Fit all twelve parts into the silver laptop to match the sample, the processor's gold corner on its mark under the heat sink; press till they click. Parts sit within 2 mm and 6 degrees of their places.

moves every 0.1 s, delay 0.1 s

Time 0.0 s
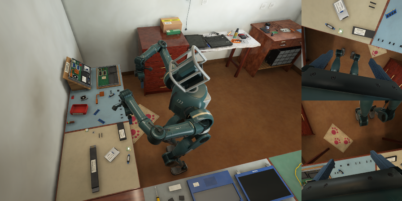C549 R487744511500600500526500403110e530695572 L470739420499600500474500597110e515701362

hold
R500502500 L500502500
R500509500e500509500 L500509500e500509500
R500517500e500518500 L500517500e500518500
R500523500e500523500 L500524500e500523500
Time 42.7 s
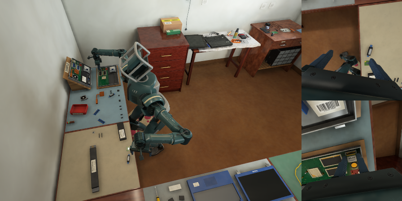C549 R363801633500600501478499598029e437745619 L492775367500600500401500510110e562743383

R499508500
R499508500500500500506
R500505500
hold
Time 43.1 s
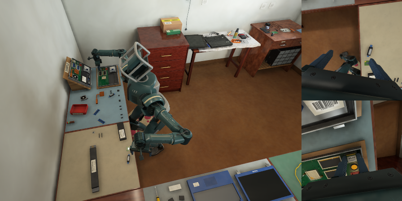C549 R363804633500600501478499598034e437745619 L492775367500600500401500510110e562743383

hold
hold
R500498500
R500495500500500500478
R500495500
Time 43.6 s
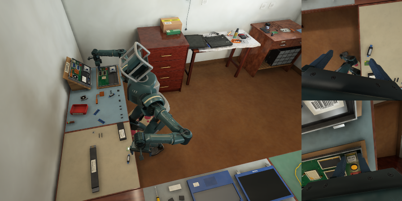C549 R363803633500600501478499598035e437745619 L492775367500600500401500510110e562743383

hold
hold
hold
hold
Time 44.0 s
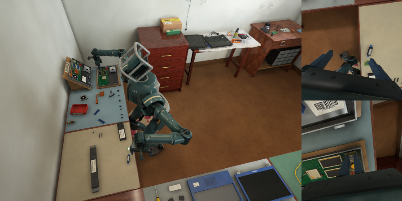C549 R363802633500600501478499598013e437745619 L492775367500600500401500510110e562743383

R500501500
R500506500
R500512500
R500515500
R500520500
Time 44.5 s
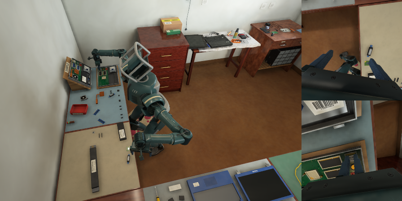C549 R363804633499600501478499598013e437744619 L492775367500600501401500510110e562743383

R500520500
hold
hold
R500504500e502505500
R500487499499499499540
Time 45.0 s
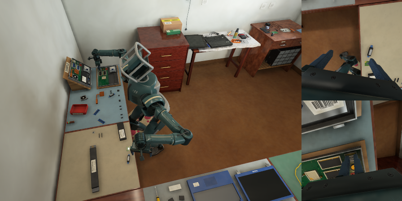C549 R363804633500600501478499598013e437745619 L492776367500600501401500510110e562743383

R499469496500500501540
R499456488501500501540
R497462470500498500540
R495473451500497500537
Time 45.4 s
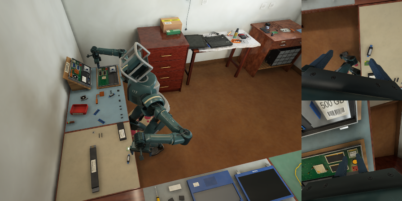C549 R363791629500600501478499597035e437744619 L492775367500600500401500510110e561743383

R498484439500496500500
R501492435500496500500e494502497
R504498434499496499500
R506500433499496499500
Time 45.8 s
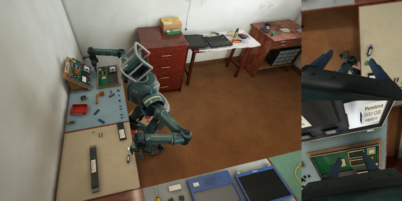C549 R362784603499600502472498596068e434744618 L492775367500600500401500510110e561743383

R507501433499496499500
R506501433499496500500
R501501433499496500500
R495500434500496500500
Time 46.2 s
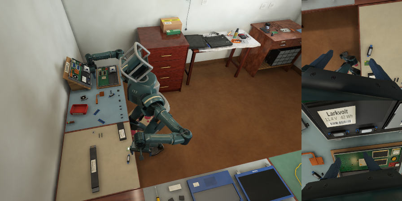C549 R365785574499600501466499594068e425742614 L492775367500600500401500510110e561743383

R487500436500496499500
R479501438499496499500
R472503441499497500500e455491461
R467507444499496500500e457492457
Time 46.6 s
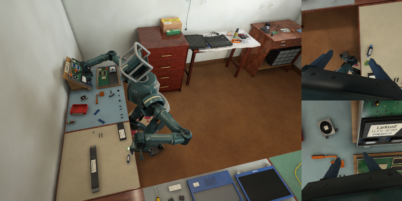C549 R358785547500600501461499592068e405739600 L492775367500600500401500510110e561743383

R466518451499496500500e463496456
R469532459500496500500
R478536474
R489535489
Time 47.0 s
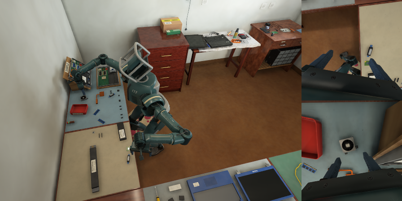C549 R345794526501600501456499590068e392740583 L492775367500600500401500510110e561744383

R496523499499499501500
hold
R500500501
hold
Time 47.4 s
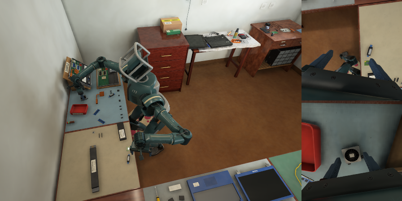C549 R344802525501600501455500589068e392742583 L492775367500600500401500510110e561744383

R500501500
R500506500
R500511500
R500513500
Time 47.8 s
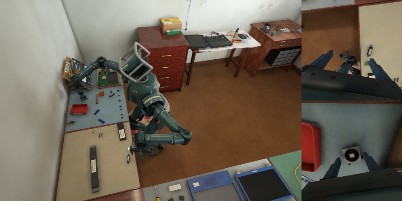C549 R344804525500600500455500589068e392743583 L492775367500600500401500510110e561744383

R500511500
R500507500
hold
hold
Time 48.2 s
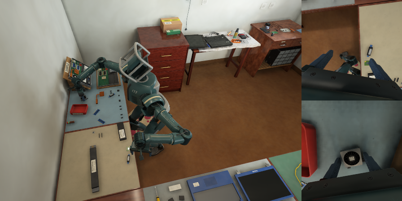C549 R344808525500600500455500589068e391744583 L492775367500600500401500510110e561744383

R500500500500500500477
hold
hold
hold
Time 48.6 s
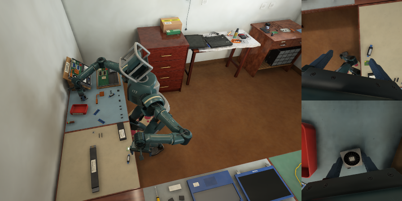C549 R344808525500600500455500589055e391744582 L492775367500600500401500510110e561744383

hold
hold
R505483505500501500500
R512467511500502500500
R526468524500504500500
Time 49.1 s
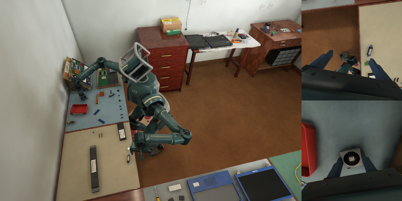C549 R345803527500600500456500590054e393742586 L492775367500600500401500510110e561744383

R539481536500506500500
R545490543500506500500
R546495545500507499500
R543500547500507499500
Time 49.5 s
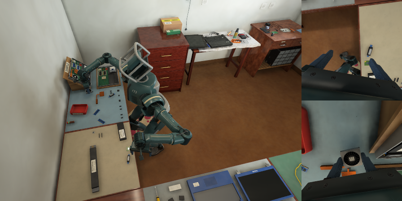C549 R362795542499600500463500593054e410742605 L492775367500600500401500510110e561744383

R541502550501507499500
R536503553501507499500
R531505553500506499500e559505524
R523511545500505499500e549505516
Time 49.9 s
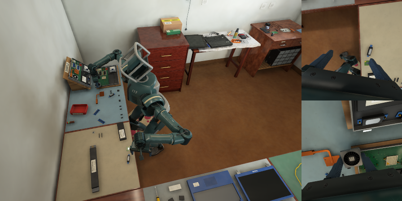C549 R378796564500600500474500596054e434743618 L492775367500600501401500510110e561744383

R514515531500504499500e532503509
R506511516
hold
hold
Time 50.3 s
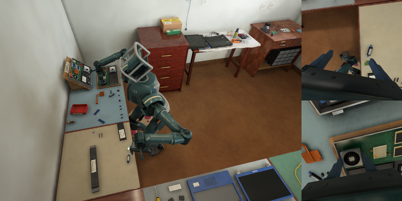C549 R383800575501600500478500597054e443744621 L492775367500600500401500510110e562743383

hold
hold
R500502499
R499505499
R499508499
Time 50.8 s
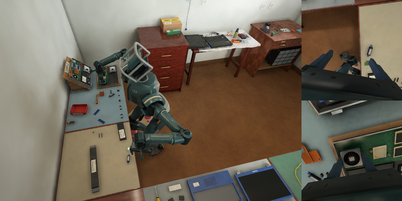C549 R383801575501600500478500597054e442744621 L492775367500600500401500510110e562743383

R500509500
R500509500
R500511500
R500513500
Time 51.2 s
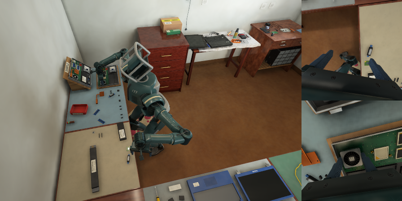C549 R383803575501600501478499598055e441743621 L492775367500600501401500510110e562743383

R500514500
hold
R501513500
hold
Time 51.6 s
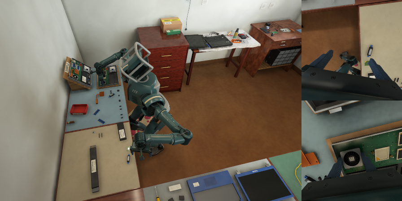C549 R383804575500600501478499597054e442743621 L492775367500600501401500510110e562743383

R501513500499500499500
R501511500
R501505500
R501499500
R501494500
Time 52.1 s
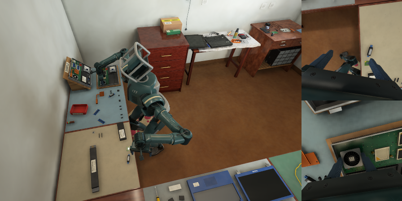C549 R383804575500600501478499597054e442744621 L492775367500600500401500510110e562743383

R501490500
R500490500
hold
hold
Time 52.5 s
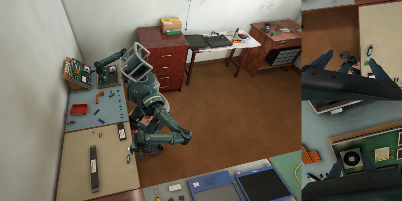C549 R383802575500600499477501597054e443744621 L492775367500600500401500510110e561743383

hold
R500497500501500503500
R500497500500500506500
R500496500499500507500e513504502
R499495500500501506500e509505501
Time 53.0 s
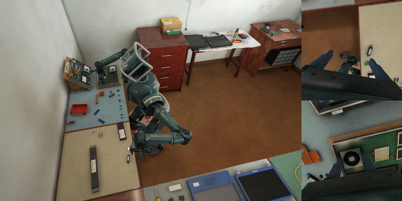C549 R383802575494600498477501597054e447744622 L492775367500600500401500510110e562743383

R500495500501501504500
hold
hold
hold
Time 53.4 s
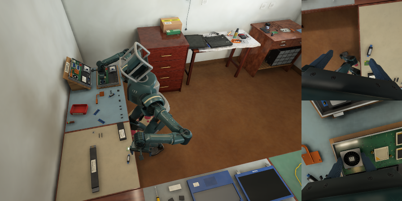C549 R383801575490599497478500598054e449745622 L492775367500600500401500510110e561743383

R500501500
R500503500
R500504500
R500504500
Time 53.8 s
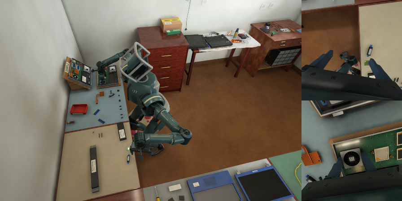C549 R383802575489599497478500598054e448745622 L492775367500600500401500510110e561743383

R501503500
R501502500
hold
hold
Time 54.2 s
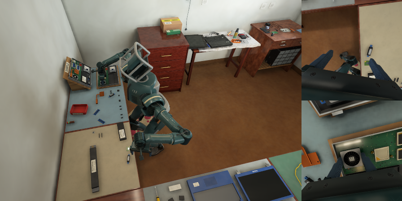C549 R383803575489599499478499598054e448744622 L492775367500600500401500510110e562743383

R501502500500500499510
R501502500499500499505
R500502500499500500500
R500501500
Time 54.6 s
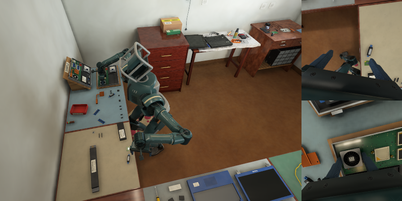C549 R383804575490599498478500598059e448744622 L492775367500600500401500510110e562743383

R501496500501500497500
R502488501502500491500
R506486503502500490464
R511492506
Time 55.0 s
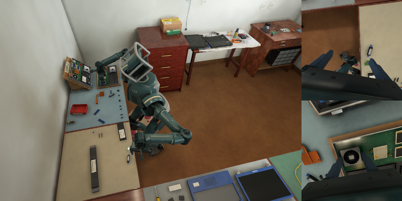C549 R384800575499600500478500598051e444744621 L492775367500600500401500510110e562743383

R511500507
R507507504
R502511501
R500512500
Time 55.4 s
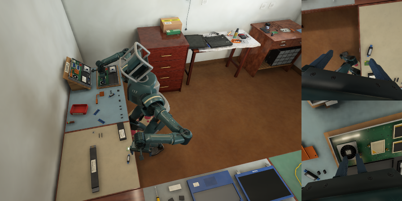C549 R387801577500600500478500598023e448744622 L492775367500600500401500510110e561743383

R500513501
R500517501
R500517500
Re499505499
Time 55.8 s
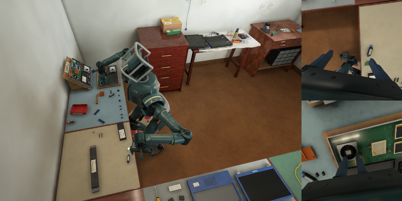C549 R387803577499600501478499598024e447743622 L492775367500600501401500510110e562743383

hold
hold
hold
R500504500
R500493498500501499540
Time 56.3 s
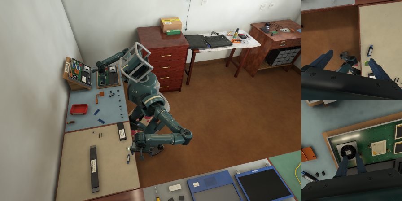C549 R387803577500600501478499598024e447744622 L492776367500600501401500510110e562743383

R499484485500503500540
R499481469500506501540
R498487453500509501540
R497494442500512500538
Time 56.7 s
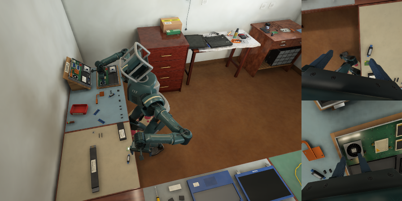C549 R387797568500600501485499599046e438744620 L492775367500600500401500510110e561743383

R497498438500513500500
R498499437500514500500
R498500437499514500500
R497500438499513500500
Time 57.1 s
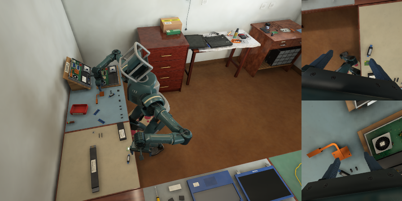C549 R386796541500600502504498600079e413742608 L492775367500600500401500510110e561743383

R497500437499513500500e450494453
R498500437499514500500e454493448
R498500437499514500500e460494446
R497501438500513500500
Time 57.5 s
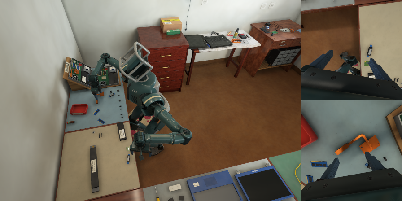C549 R385796514500600501524499597079e393740585 L492775367500600500401500510110e562743383

R497504438500513500500
R498508440499513500500
R499514454499510500500
R499518470499507501500
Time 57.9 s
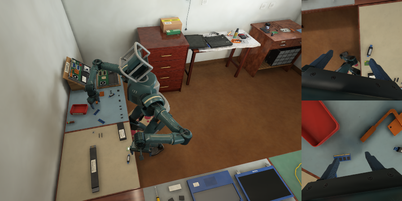C549 R384798488501600501542499591079e384741561 L492775367500600500401500510110e561743383

R499514486
R499505496499501500500
hold
hold
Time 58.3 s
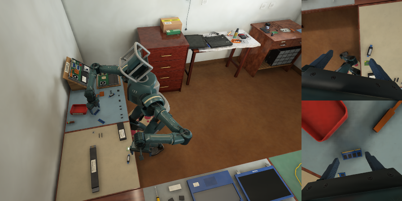C549 R384803483500600500546500589079e383742558 L492775367500600500401500510110e561743383

R500509500
R500516500
R500515500
R500509500
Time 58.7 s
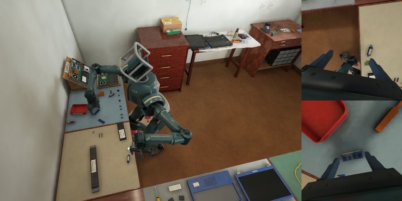C549 R384807483500600500546500589079e383745558 L492775367500600500401500510110e561743383

R500505500
hold
R500501500500500500485
hold
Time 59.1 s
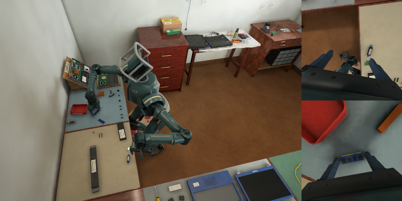C549 R384809483500600500546500589079e383745558 L492775367500600500401500510110e561743383

hold
hold
hold
hold
R499484506500499500500
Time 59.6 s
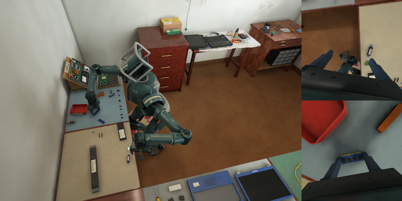C549 R384809483500600500546500589067e383745558 L492775367500600500401500510110e561743383

R498468516500497500500
R496467535500494500500e509483536
R494479552500492500500e516489550
R493490561500491500500e523497557
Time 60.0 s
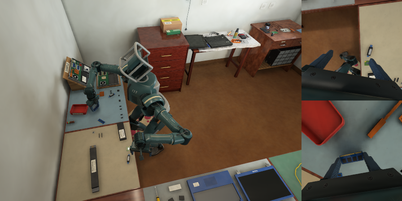C549 R383798494500600500540500592067e387739572 L492775367500600501401500510110e561743383

R493496564500491500500e530501559
R493499563500491500500e534502554
R492500564501490500500
R492500564501490500500
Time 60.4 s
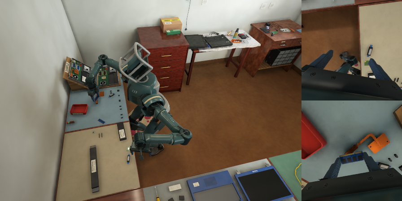C549 R379796521500600500527500596067e401740596 L492775367500600501401500510110e561743383

R493501563500491499500
R493500563500491500500
R492500563501490500500
R492500563501490500500
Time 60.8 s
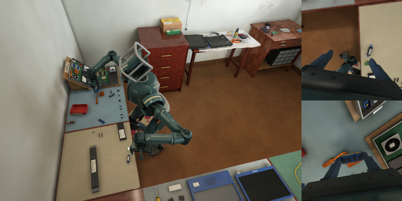C549 R376796548500600500513500599067e420742612 L492775367500600501401500510110e562743383

R492500563500490500500
R493500564500490500500e535504514
R493501563501490500500e530506511 Le499503500
R492500563501491500500e525505507
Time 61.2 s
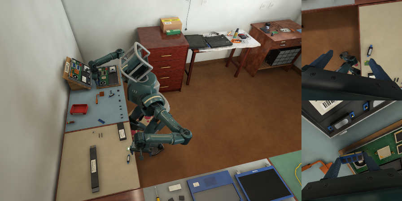C549 R373796576501600500499500600067e436744619 L492775367500600500401500510110e561744383

R492500563501491500500e518502505
R493503563500490500500e513501503
R493506560500490500500
R494511548501492501500
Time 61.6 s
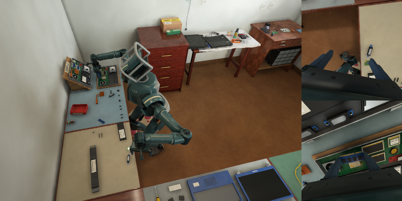C549 R369797604501600499485501599067e442744621 L492775367500600500401500510110e562743383

R496515533501495501500
R498511517501497500500
hold
hold
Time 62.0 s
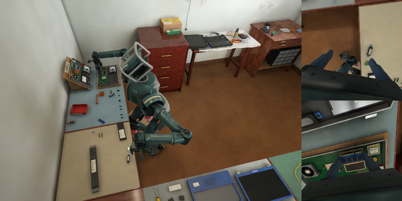C549 R368801616501600500478500598067e442744621 L492775367500600500401500510110e562743383

hold
hold
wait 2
R500500499
hold
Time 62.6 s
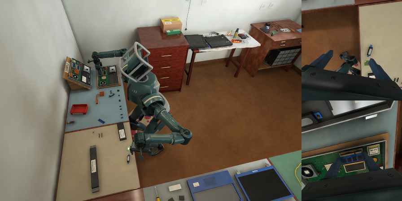C549 R368801615501600501478500598067e442744621 L492775367500600500401500510110e562743383

hold
hold
R500502500
R499505500
R499507501
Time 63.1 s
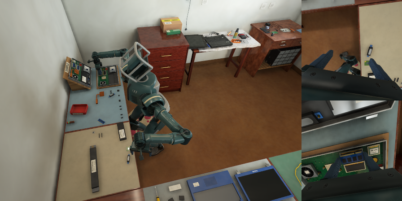C549 R368802615501600501478500598067e442744621 L492775367500600500401500510110e562743383

R500508501500500500506
R501506500
hold
R500501500
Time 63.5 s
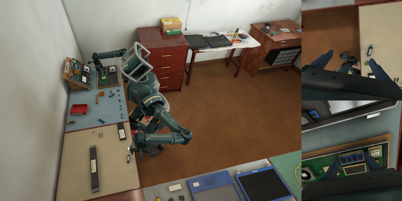C549 R368804615501600501478500598073e442744621 L492775367500600500401500510110e562743383

hold
R500498500
R500495500500500500469
R500495500
hold
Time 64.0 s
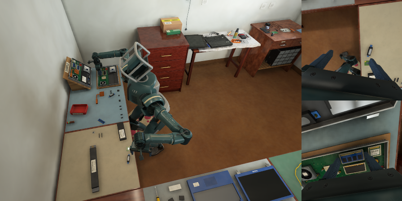C549 R368803615501600501478500598063e442744621 L492775367500600500401500510110e562743383

hold
hold
hold
R500501500
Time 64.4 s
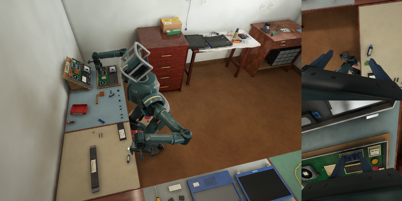C549 R368803615501600501478500598042e442744621 L492775367500600500401500510110e562743383

R500506500
R500511500
R500514500
R500519500e498504499
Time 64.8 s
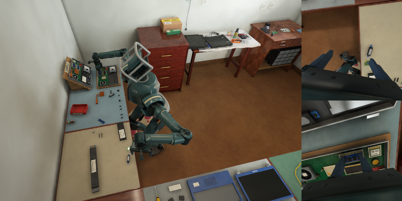C549 R368804615500600501478499598042e442743621 L492775367500600501401500510110e562743383

R500520500
hold
hold
hold
R500504500
